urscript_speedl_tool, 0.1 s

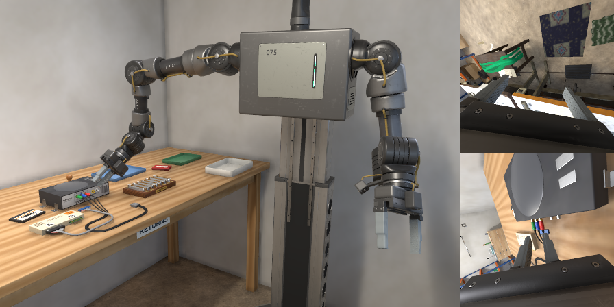R -510 434 1386, -55 63 -54, 35 77 54, 22. L 364 366 731, -9 87 -48, 83 33 46, 110. Base. Camera 520, 0 22 97, 100 -1 0

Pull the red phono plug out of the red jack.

speedl(in_tool([0.022, 0.031, 0.078, 0.00, 0.00, 0.00]), a=5) # right
rq_move(204) # right
speedl(in_tool([0.000, 0.000, 0.000, 0.00, 0.00, 0.00]), a=5) # left
rq_move(0) # left
set_base([0.000, 0.000, 0.00])
